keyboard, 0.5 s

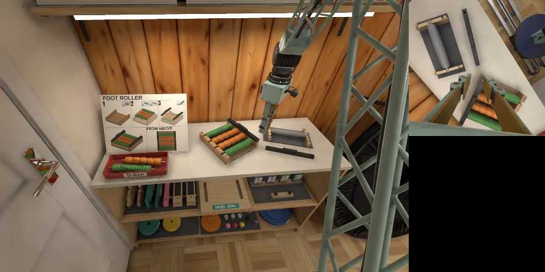R 302 530 703, -1 100 1, -62 0 -78, 40. Base. Head -5 40. Camera 665, 0 64 77, 100 0 0

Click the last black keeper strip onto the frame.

> d96 f40 s42 q15
